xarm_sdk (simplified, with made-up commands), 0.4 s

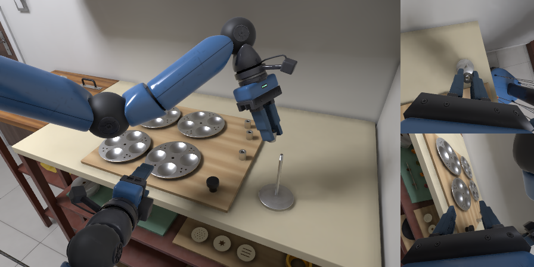R 364 31 114, 71 64 -30, 38 0 92, 56. L 624 -120 190, 0 -47 -88, -100 0 0, 20. Base. Camera 188 -410 550, 51 64 -57, 75 -66 -7
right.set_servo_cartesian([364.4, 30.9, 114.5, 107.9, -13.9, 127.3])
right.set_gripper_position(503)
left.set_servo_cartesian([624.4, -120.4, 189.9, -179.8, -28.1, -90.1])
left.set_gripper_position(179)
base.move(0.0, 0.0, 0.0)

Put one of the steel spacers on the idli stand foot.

left.set_servo_cartesian([625.1, -133.7, 183.5, -179.9, -28.2, -90.0])
left.set_gripper_position(0)
